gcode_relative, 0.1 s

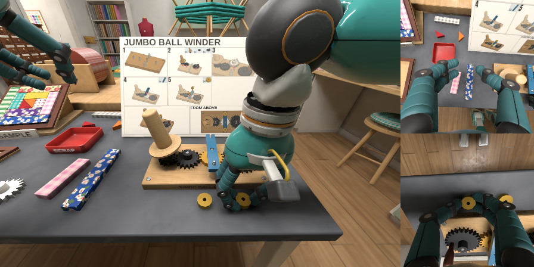R 353 -78 18, 0 0 -100, -1 100 0, 17, tips 0 -17 145, 12 17 147, -12 17 146. L 449 245 204, 59 1 -81, 2 -100 1, 31, tips 0 24 145, 12 -24 147, -12 -24 147. Base. Head 0 32. Camera 197 0 251, 85 0 -53, 0 -100 0

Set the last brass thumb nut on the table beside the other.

T1 G91 G1 X0.0 Y0.0 Z0.0 A0.0 B0.0 C0.0 S17.9
T1 M100 (thumb) 0.0 -2.7 0.6
T1 M100 (index) 0.0 1.8 0.5
T1 M100 (middle) 0.0 2.2 0.4
T2 G91 G1 X0.0 Y0.0 Z0.0 A0.0 B0.0 C0.0 S31.3
